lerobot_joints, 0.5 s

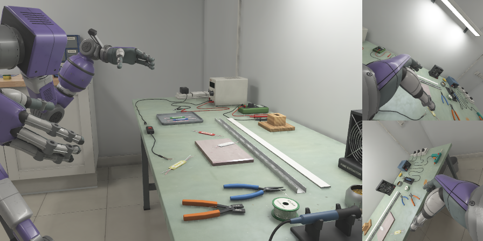R joints 66 34 -20 125 -126 76 -82, 532 -51 982, 10 91 -40, 90 -25 -35, 96, tips 15 -12 123, 21 106 124, 4 106 125, -13 107 122. L joints 0 18 97 139 94 -73 52, 254 456 1041, 82 -44 -36, -50 -86 -12, 96, tips 15 12 123, 21 -106 124, 4 -106 125, -13 -107 122. Torso joints 338. Camera 964 -345 1111, -53 81 -25, 84 55 -1
{"right_j1.pos": 66.2, "right_j2.pos": 33.7, "right_j3.pos": -20.3, "right_j4.pos": 124.6, "right_j5.pos": -126.3, "right_j6.pos": 76.0, "right_j7.pos": -81.9, "right_grip.pos": 100, "right_thumb_x.pos": 14.9, "right_thumb_y.pos": -12.0, "right_thumb_z.pos": 123.1, "right_index_x.pos": 21.1, "right_index_y.pos": 105.6, "right_index_z.pos": 124.2, "right_middle_x.pos": 3.9, "right_middle_y.pos": 106.3, "right_middle_z.pos": 125.3, "right_ring_x.pos": -12.6, "right_ring_y.pos": 106.7, "right_ring_z.pos": 121.6, "left_j1.pos": 0.2, "left_j2.pos": 17.6, "left_j3.pos": 96.8, "left_j4.pos": 138.6, "left_j5.pos": 93.8, "left_j6.pos": -72.9, "left_j7.pos": 51.9, "left_grip.pos": 100, "left_thumb_x.pos": 15.0, "left_thumb_y.pos": 12.0, "left_thumb_z.pos": 123.1, "left_index_x.pos": 21.1, "left_index_y.pos": -105.6, "left_index_z.pos": 124.2, "left_middle_x.pos": 4.0, "left_middle_y.pos": -106.2, "left_middle_z.pos": 125.3, "left_ring_x.pos": -12.6, "left_ring_y.pos": -106.9, "left_ring_z.pos": 121.5, "t1.pos": 337.9}

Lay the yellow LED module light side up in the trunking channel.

{"right_j1.pos": 66.2, "right_j2.pos": 33.7, "right_j3.pos": -20.3, "right_j4.pos": 124.6, "right_j5.pos": -126.3, "right_j6.pos": 76.0, "right_j7.pos": -81.9, "right_grip.pos": 100, "right_thumb_x.pos": 14.9, "right_thumb_y.pos": -12.0, "right_thumb_z.pos": 123.1, "right_index_x.pos": 21.1, "right_index_y.pos": 105.6, "right_index_z.pos": 124.2, "right_middle_x.pos": 3.9, "right_middle_y.pos": 106.3, "right_middle_z.pos": 125.3, "right_ring_x.pos": -12.6, "right_ring_y.pos": 106.7, "right_ring_z.pos": 121.6, "left_j1.pos": 0.2, "left_j2.pos": 17.6, "left_j3.pos": 96.8, "left_j4.pos": 138.6, "left_j5.pos": 93.8, "left_j6.pos": -72.9, "left_j7.pos": 51.9, "left_grip.pos": 77, "left_thumb_x.pos": 15.0, "left_thumb_y.pos": 12.0, "left_thumb_z.pos": 123.1, "left_index_x.pos": 15.6, "left_index_y.pos": -105.6, "left_index_z.pos": 124.2, "left_middle_x.pos": 6.0, "left_middle_y.pos": -45.7, "left_middle_z.pos": 87.3, "left_ring_x.pos": -10.5, "left_ring_y.pos": -40.8, "left_ring_z.pos": 89.0, "t1.pos": 337.9}
